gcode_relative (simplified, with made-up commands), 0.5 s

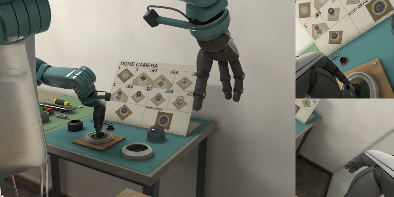R 313 -473 274, 0 0 -100, 100 0 0, 96, tips 15 -12 123, 21 106 124, 4 106 125. L 414 66 53, 0 0 -100, -80 -60 0, 3, tips 15 -34 124, 16 -60 125, 6 -43 72. Base. Camera -135 -744 392, 68 69 -23, 71 -70 1

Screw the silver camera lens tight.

T2 G91 G1 X0.1 Y0.5 Z-0.1 A0.2 B0.0 C-40.8 S0.0
T2 M100 (middle) 0.1 -0.3 -4.4
